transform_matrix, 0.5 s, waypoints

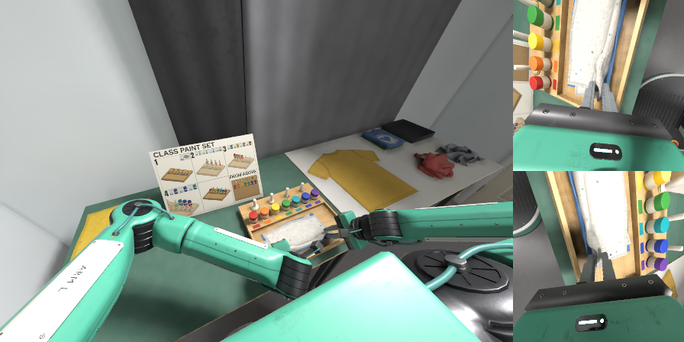R 327 -413 46, 49 21 -84, 86 0 50, 14. L 324 -210 48, 49 -23 -84, -86 -1 -50, 14. Base. Camera 131 -36 643, 69 -29 -66, -39 -92 0
right matrix: -0.104 0.864 0.492 0.327 0.977 -0.004 0.214 -0.413 0.187 0.503 -0.844 0.046; gripper: 0.014
left matrix: -0.108 -0.865 0.490 0.324 -0.973 -0.009 -0.231 -0.210 0.205 -0.502 -0.840 0.048; gripper: 0.014
base: 0.000 0.000 0.000

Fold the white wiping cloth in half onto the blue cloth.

right matrix: -0.104 0.864 0.493 0.312 0.977 -0.004 0.213 -0.413 0.186 0.504 -0.844 0.073
left matrix: -0.107 -0.869 0.483 0.309 -0.974 -0.007 -0.228 -0.210 0.202 -0.495 -0.845 0.074
